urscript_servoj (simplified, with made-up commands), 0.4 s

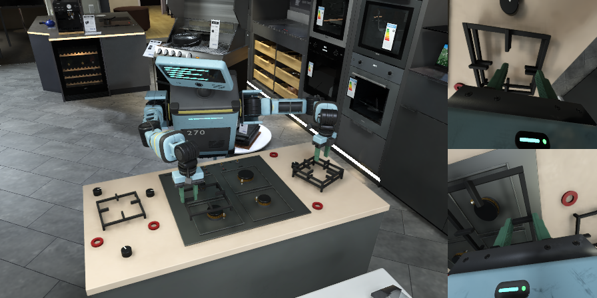R joints 124 4 -80 40 -96 101 21, 664 -90 984, 0 -2 -100, 27 -96 2, 40. L joints 143 93 -101 106 -87 103 44, 380 541 969, -1 -1 -100, -50 86 0, 57. Torso joints 375. Base. Camera 1756 -49 1812, -87 8 -49, 9 100 0
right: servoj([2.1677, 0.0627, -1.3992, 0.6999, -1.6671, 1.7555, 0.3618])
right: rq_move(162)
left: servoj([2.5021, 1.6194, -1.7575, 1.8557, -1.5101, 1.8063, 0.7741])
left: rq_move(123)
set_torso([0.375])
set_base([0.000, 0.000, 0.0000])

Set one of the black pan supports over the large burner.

right: servoj([2.1655, -0.0879, -1.4088, 0.4901, -1.6770, 1.7162, 0.3123])
right: rq_move(193)
left: servoj([2.4862, 1.6432, -1.7295, 1.7726, -1.5506, 1.8086, 0.7510])
set_base([0.000, 0.000, 0.0001])
